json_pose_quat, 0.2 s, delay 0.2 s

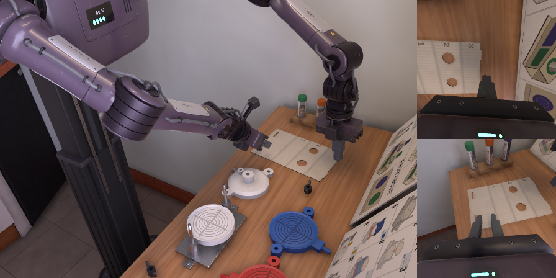R 343 276 54, 21 68 -70, 95 -30 0, 20. L 557 306 53, 8 -2 -100, 97 -21 9, 0. Base. Camera 744 -539 737, -48 65 -58, 84 53 -11
{"right": {"position": [0.343, 0.276, 0.054], "rotation": [0.230, -0.744, -0.545, -0.309], "gripper": 0.020}, "left": {"position": [0.557, 0.306, 0.053], "rotation": [0.034, 0.777, 0.628, 0.026], "gripper": 0.000}, "base": [0.000, 0.000, 0.000]}

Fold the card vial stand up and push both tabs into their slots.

{"right": {"position": [0.345, 0.284, 0.035], "rotation": [0.229, -0.744, -0.545, -0.310]}, "left": {"position": [0.560, 0.305, 0.037], "rotation": [0.025, 0.780, 0.625, 0.021]}}
